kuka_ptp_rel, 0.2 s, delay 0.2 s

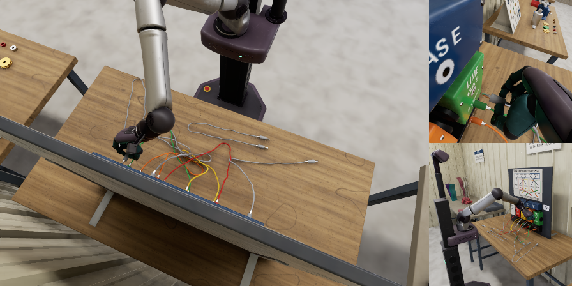R joints 31 59 53 78 86 -73 -36, 701 -119 192, 41 -1 -91, -2 -100 0, 2, tips 18 34 106, 19 57 108, 7 45 62, -10 44 55, -22 42 50. Torso joints 700. Base. Camera 837 254 998, -34 -14 -93, -39 92 0

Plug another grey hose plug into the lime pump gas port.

PTP_REL {A1 -1.08, A2 0.74, A3 0.03, A4 -2.76, A5 1.33, A6 -1.50, A7 -3.18}
GRIP(0.0)
